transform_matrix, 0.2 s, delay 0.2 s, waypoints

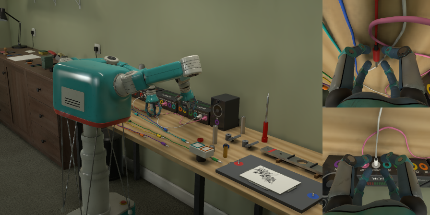R 435 -358 858, 33 -4 -94, 74 63 23, 28, tips 0 -20 123, 20 0 123, 0 21 123, -21 0 124. L 423 -90 767, -6 -22 -97, 84 51 -17, 32, tips 0 23 123, 23 0 123, 0 -23 123, -23 0 123. Base. Camera -1397 -1715 1611, 72 62 -31, 65 -76 0
right matrix: -0.586 0.742 0.325 0.435 0.776 0.629 -0.038 -0.358 -0.233 0.230 -0.945 0.858; gripper: 0.028; thumb: 0.000 -0.020 0.123; index: 0.020 0.000 0.123; middle: 0.000 0.021 0.123; ring: -0.021 0.000 0.124
left matrix: -0.532 0.844 -0.060 0.423 0.832 0.509 -0.222 -0.090 -0.157 -0.168 -0.973 0.767; gripper: 0.032; thumb: 0.000 0.023 0.123; index: 0.023 0.000 0.123; middle: 0.000 -0.023 0.123; ring: -0.023 0.000 0.123
base: 0.000 0.000 0.000

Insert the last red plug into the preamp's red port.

right matrix: -0.586 0.742 0.326 0.435 0.776 0.629 -0.038 -0.359 -0.233 0.231 -0.945 0.858; index: 0.021 0.000 0.123
left matrix: -0.532 0.845 -0.059 0.427 0.832 0.508 -0.223 -0.079 -0.159 -0.168 -0.973 0.765; gripper: 0.025; thumb: 0.000 0.018 0.123; index: 0.018 0.000 0.123; middle: 0.000 -0.018 0.123; ring: -0.018 0.000 0.123
base: 0.000 0.000 0.001
